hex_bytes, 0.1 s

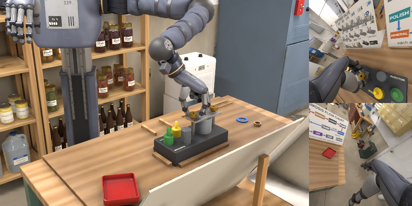R -340 222 990, 0 100 0, 4 0 -100, 96, tips 15 -12 123, 21 106 124, 4 106 125, -13 107 122, -28 104 102. L 122 467 999, 0 100 0, -100 0 8, 17, tips 13 -30 124, 24 -62 125, 6 -62 125, -10 -43 56, -22 -42 51. Base. Camera 1445, 0 40 92, 100 0 0

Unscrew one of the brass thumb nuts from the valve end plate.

800800800800800800000800800800800800800800800800800800800800800800800800800800800800FA2800800800800800800800800800800800800800800800800800800
